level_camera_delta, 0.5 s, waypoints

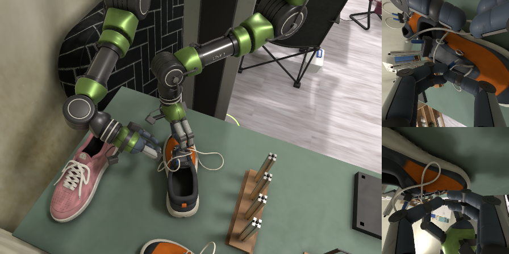R -65 678 380, 62 75 21, -58 26 77, 6, tips 0 -12 130, 12 11 131, -12 11 131. L 14 685 382, 32 63 -70, -32 77 55, 0, tips 0 5 129, 12 -5 132, -12 -3 131. Base. Camera 790, 4 83 56, 100 -4 0

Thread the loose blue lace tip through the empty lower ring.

R501500500500500500501t500500500i500500500m500500500 L500502495499497503501t500498498i500503498m500502499 B501499500
